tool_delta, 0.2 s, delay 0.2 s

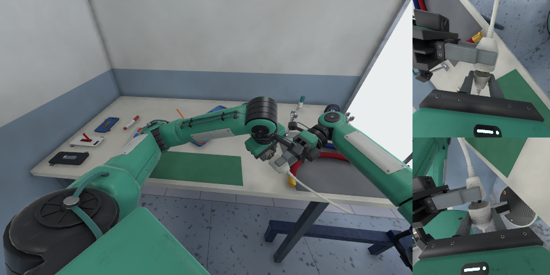R 231 395 361, -80 45 -40, 36 89 28, 44. L 205 388 410, 36 88 32, -79 46 -39, 34. Camera 537, 0 62 79, 100 0 0

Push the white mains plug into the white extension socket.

R500500500500500500490 L523500499500500500490
